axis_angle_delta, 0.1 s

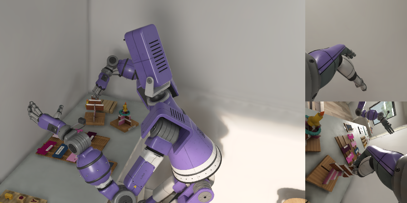R 398 -457 160, 50 4 -87, 3 100 7, 0, tips 15 39 124, 24 51 126, 7 52 126, -11 43 56. L 549 133 412, 28 -95 17, -93 -31 -22, 96, tips 15 12 123, 21 -106 124, 4 -106 125, -13 -107 122. Base. Camera 255 1474 1166, -9 -88 -47, -100 5 8

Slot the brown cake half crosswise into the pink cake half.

right position: 0.0 -0.1 -1.1; rotation: 0.13 0.49 -0.86 0.1; thumb: 0.2 1.6 -0.6; index: -0.2 -0.9 -0.3; middle: -0.1 -0.6 -0.3; ring: 0.0 0.0 0.0
left position: 0.0 0.0 0.0
base: 0.0 0.0 0.0
